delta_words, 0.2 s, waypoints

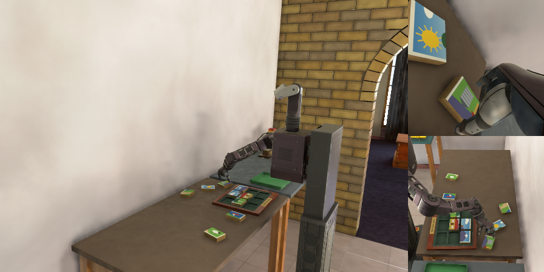R 154 710 1998, 28 93 26, -69 1 72, 47, tips 13 -1 105, 12 80 105, 5 37 62, -8 34 55, -18 33 50. Base. Camera 767, 1 21 98, 100 -3 0

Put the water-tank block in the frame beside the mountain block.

R left 8 down 4 away 11 tipaway 3 cw 1 tipright 2 close 1t500500500i501500500m500500500r500501499l500500499 B500500500
